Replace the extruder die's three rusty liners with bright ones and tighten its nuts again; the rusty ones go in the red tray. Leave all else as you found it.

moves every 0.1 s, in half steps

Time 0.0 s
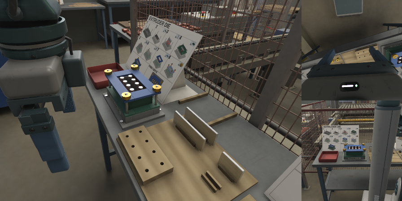C535 R467551298501600500473500596110e387465271

hold
B502500504
B507500514
B514500528
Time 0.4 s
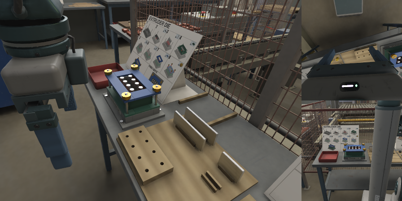C535 R468551300501600500472500596110e388465271

B521501544
R500500503 B527501557
R500500503 B533502567
B537502574
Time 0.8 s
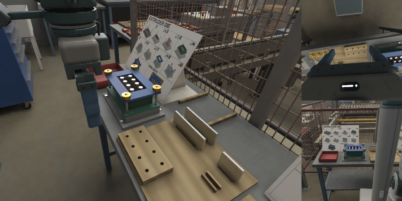C535 R471550320501600500457500590110e396465278

B540503580
B541503582
R499500501 B540503582
B539503578
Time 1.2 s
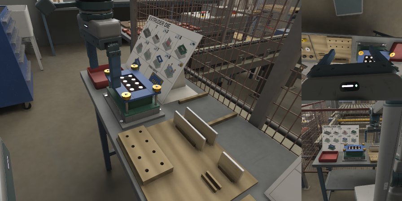C535 R471551350501600500438500578110e407465292

B536503573
B532502564
B526502552
B520501538
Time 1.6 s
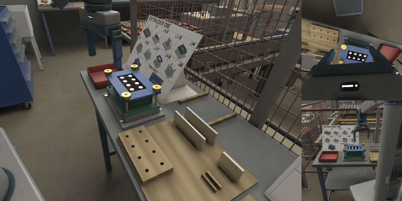C535 R466551372501600500425500566110e413465304

R500498497 B513501525
hold
R502498496
hold
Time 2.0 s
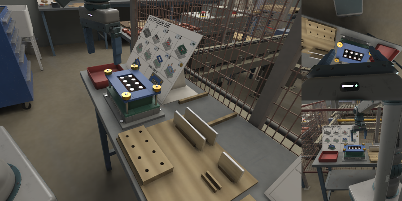C535 R465550375501600500423500564110e414465308

hold
hold
hold
R504504499500516500496
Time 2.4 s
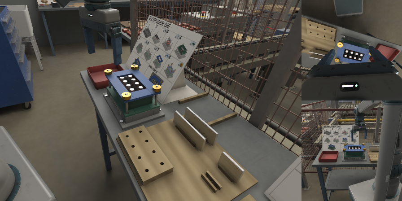C535 R465550375501600500424500565109e414465307

R509510497500538500487
R516518493500564500500
R519524491500586500490
R523528489500602500500
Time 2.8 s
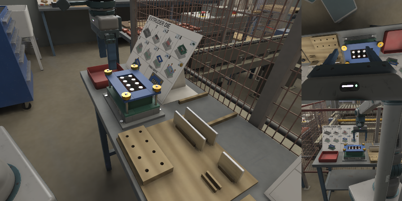C535 R468554374501600500462500593087e416465308

R524530491499612501490
R526530489499616501500
R526532489499616499489
R526532489499616499500
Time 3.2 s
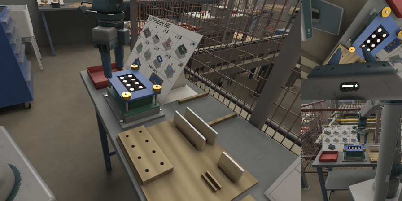C535 R473561371500600499539500592066e419466311

R524530491500616500490
R524530491500616500500
R523532489500616500493
R521532491499616499500
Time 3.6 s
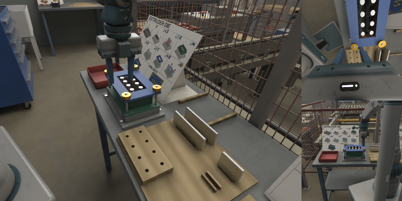C535 R478567370499600500594501535049e423467314

R520534492499614499497
R514532495499604499500
R510528496500592500500
R506520497501568499500
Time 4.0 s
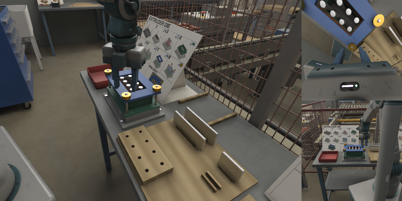C535 R481573369499600500595501468046e425468318

R501514499501544499500
R500508500499522499500
hold
hold
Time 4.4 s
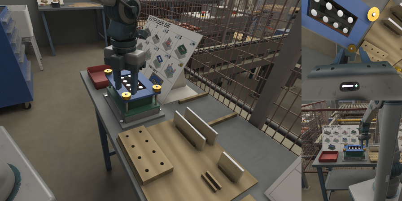C535 R481575369500600500589500455046e426469319

hold
R499512499
R499526499501498501500
R500532500
R500528500
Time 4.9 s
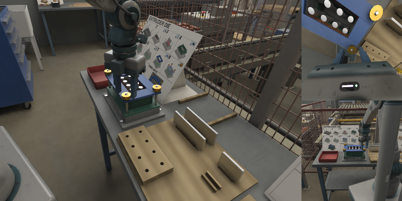C535 R481579368499600500589501455046e427469320

R500516500
hold
hold
R500500500501452499472
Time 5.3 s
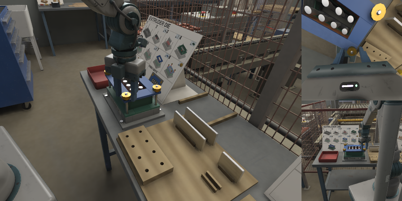C535 R481581368500600500590501455046e428470321

R500500500501402499500
R501500499501374499500
R500500500500372500500
R500500500500372500500
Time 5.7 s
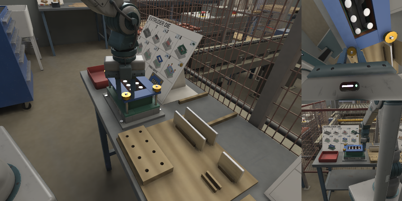C535 R481581368500600500596500528029e429470320

R500500500500372500500
R500500500501372501500
R500500500503372500500
R500500500503372500500
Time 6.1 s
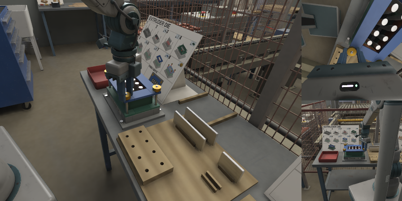C535 R481581368500600500539500592029e431470318

R501500501503372500500e513500485
R501500501503372500500
R501500501503372500500
R501500501503372500500
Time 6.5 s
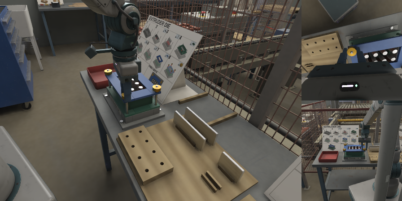C535 R481581368500600500454500589029e433470316

R501500501503372500500
R501500501503372500500
R501500501503370500500
R501500501501370501500
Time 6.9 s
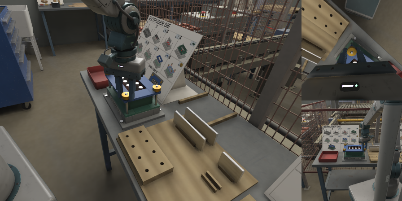C535 R481581368500600500402500520029e435470314

R501500501501372501500
R500500503501372501500
R499500501501372501500e517504483
R499500501501372501500
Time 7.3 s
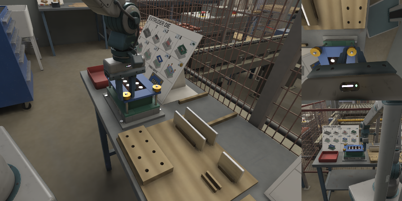C535 R481580368500600500422500437029e437470312

R499500501501372501500
R499500501501372501500
R499500501501372501500
R500500500501372501500
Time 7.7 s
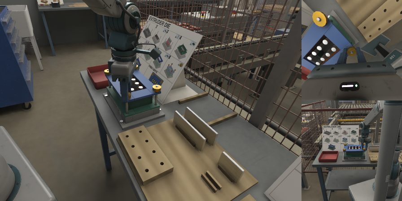C535 R481580368500600500499500400029e440471308

R500500500501380501500
R500500500501420501500
hold
hold
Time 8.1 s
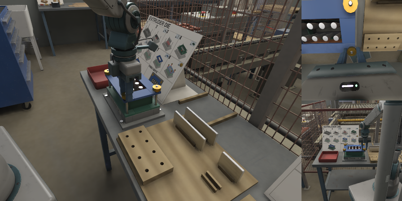C535 R481580368500600500554500416029e443472306

hold
R500500500501548501515
R500500500500598500510
R500500500500626500500
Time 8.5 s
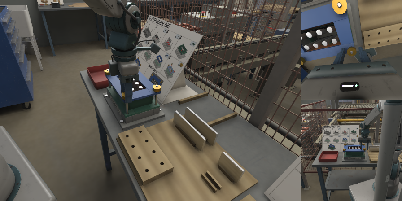C535 R481580368500600500525500403038e442472308

R500498500500628500500
R500500500500628500500
R500500500500626500500
R499500501500626500500
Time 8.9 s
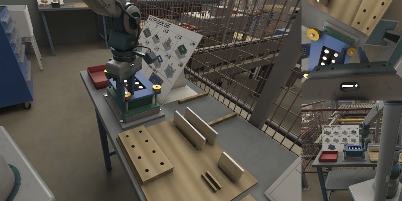C535 R481580368500600501442500419039e438470311

R499498499499628501500
R500500500499628501500
R500500500497626500500
R500500500499626499500
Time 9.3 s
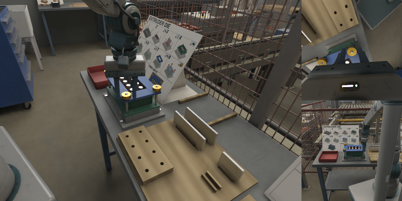C535 R481580368500600500400500493039e435470313

R500500500500628500500
R500500500500628500500
R500500500499628501500e497500506
R500500500499626501500
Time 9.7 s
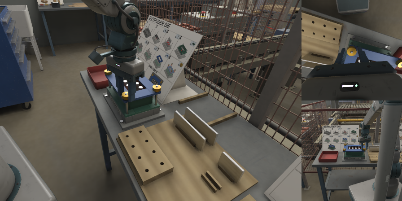C535 R481580368500600500431500572039e433470315

R500500500499626501500
R500500500500626500500
R499500501499628499500
R500500500500628500500
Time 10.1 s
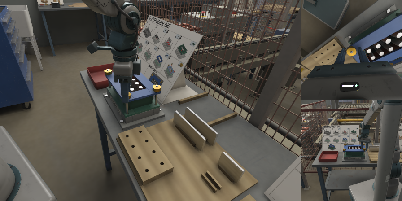C535 R481580368500600500511500599039e431470317

R500500500499628501500
R501500499499628501500
R500500500499626501500
R500500500499626499500
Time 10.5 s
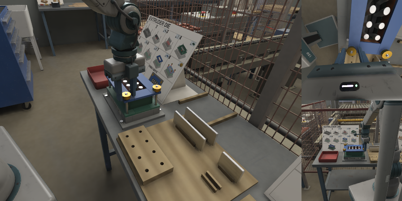C535 R481580368499600500584500555039e430470319

R500500500499628499500
R500500500499628499500
R500500500500620500500
R500500500500578500500
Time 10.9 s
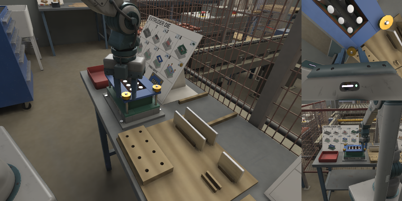C535 R481580368500600500596500472039e428470321

R500500500500532500500
R500500500500506500500
hold
hold
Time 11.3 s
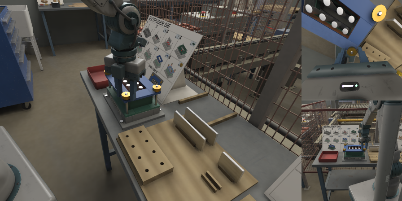C535 R481580368500600501591500458039e428470321

R500498500500450500479
R500498500500402500500
R501500499500374500500
R500500500501372501500
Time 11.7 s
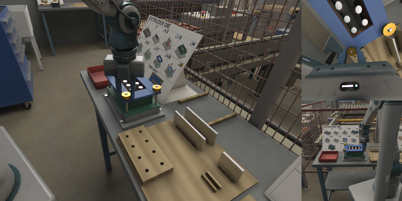C535 R481580368500600500600500510029e428470320

R500500500503372500500
R500500500503372500500e513500485
R500500500500372500500
R500500500501374499500
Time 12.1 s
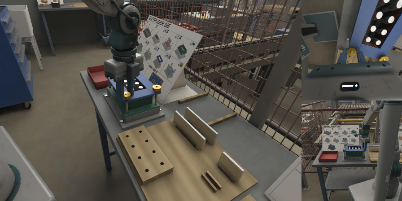C535 R481580368500600500556500583029e431470318

R500500500501374499500
R500500500501372499500
R501500501501372501500
R501500501501372501500
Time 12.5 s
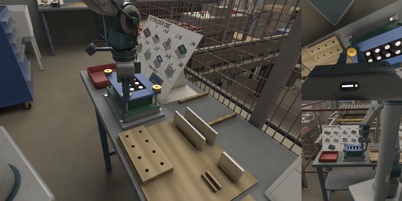C535 R481580368500600500472500596029e432470316

R501500501503372500500
R501500501503372500500
R501500501503374500500
R501500501503374500500
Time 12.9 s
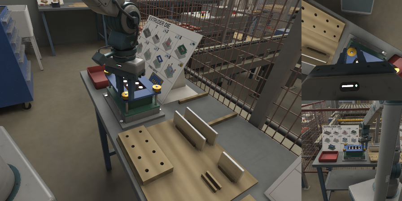C535 R481580368500600500408500540029e434470315

R501500501501372501500
R501500501501372501500e517502483
R500500503501372501500
R499500501501372501500
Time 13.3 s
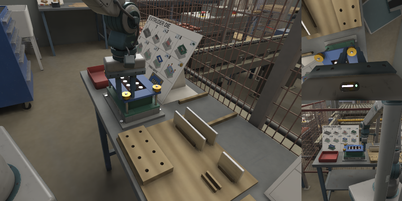C535 R481580368500600500411500455029e436470312

R499500501501372501500
R499500501501372501500
R499500501501372501500
R500500500501374501500
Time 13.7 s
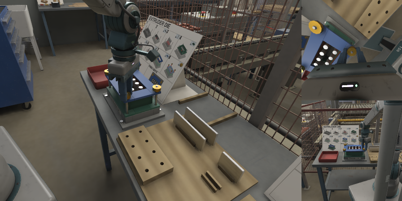C535 R481580368500600500478500402029e439471309

R500500500501374501500
R500500500501380501500
R500500500501420501500e517506483
hold
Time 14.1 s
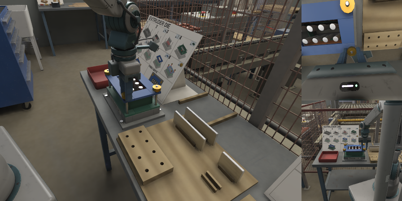C535 R481580368500600500552500414029e443472306

hold
hold
R500500500500548500515
R500500500500598500510
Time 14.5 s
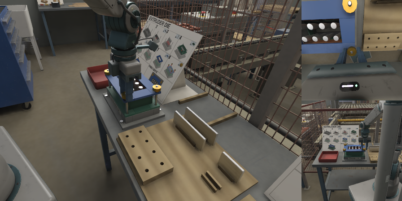C535 R481580368500600500545500411044e443472307

R500500500500626500500
R500500500500628500500
R500500500500626500500
R499498501500626500500
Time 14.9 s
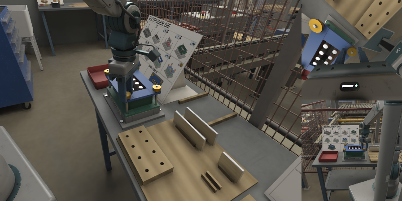C535 R481580368500600500461500408039e438471310

R499498501500628500500
R500500500500628500500
R500500500499626501500
R500500500499626501500
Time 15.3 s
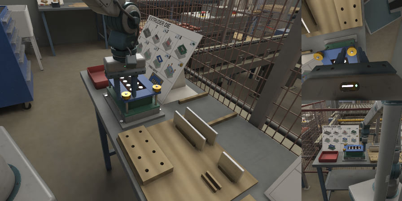C535 R481580368500600501404500471039e435470313

R500500500497628500500
R500500500497628500500
R500500500500628500500
R501500499500626500500
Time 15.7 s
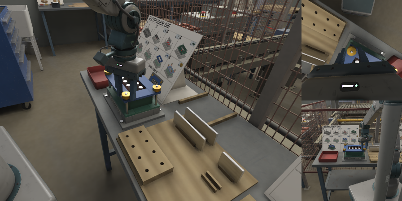C535 R481580369500600500417500556039e433470315

R499500499500626500500
R500500500499626501500
R500500500499628501500
R500500500499628501500
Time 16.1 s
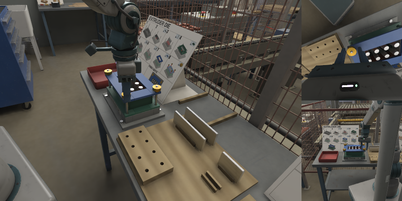C535 R481580368500600500489499599039e431470317

R500500500499628499500
R500500500499628499500e497498503
R500500500500626500500
R501500499500626500500
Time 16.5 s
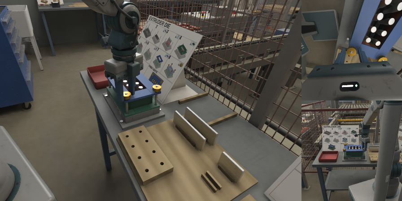C535 R481580368500600500570500572039e430469318

R500500500499628501500
R499500501499628501500
R500500500500628500500
R500500500499618499500
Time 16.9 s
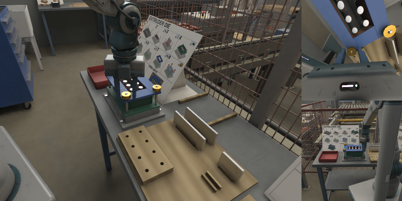C535 R481580368500600501600500492039e429469320

R500498500500578500500
R500500500500534500500
hold
hold
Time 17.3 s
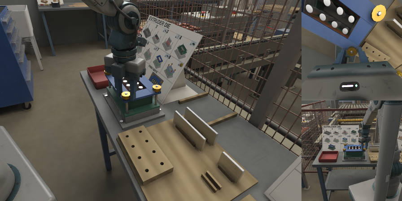C535 R481580368500600501591500458039e428469321

hold
R500500500500450500479
R500500500500402500500
R500500500500374500500
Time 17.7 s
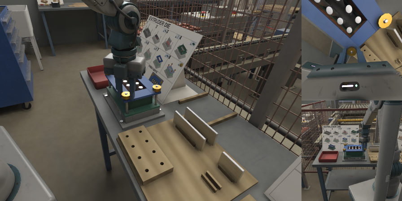C535 R481580368500600500599500488029e428469320

R500500500500372500500
R500500500501372501500
R500500500501372501500
R500500500503372500500
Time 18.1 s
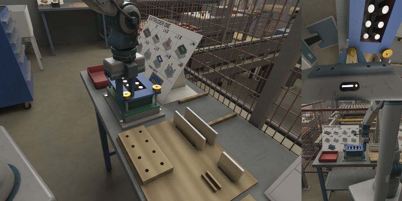C535 R481580368500600500573500569029e430469319

R500500500501372499500
R500500500501374499500
R500500500503374500500
R500500500501372501500
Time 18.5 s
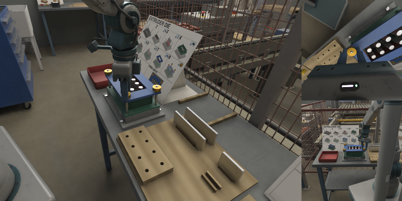C535 R481580368500600500494500600029e431469317

R500500500501372501500e515502486
R501500501503372500500
R501500501503374500500
R501500501503372500500
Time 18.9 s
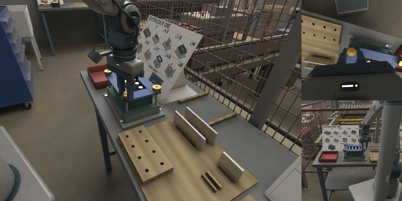C535 R481580368500600500419500559029e433470315

R501498501501372501500
R500498500501372501500
R500498500501374501500
R500500500501374501500
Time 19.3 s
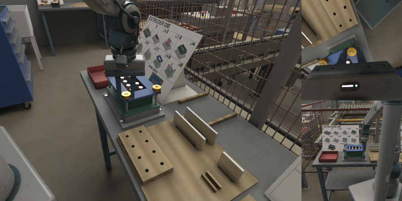C535 R481580368500600500403500475029e435470313

R500498500500372500500
R500498500500372500500
R500498500501372501500e519504482
R500500500501374501500
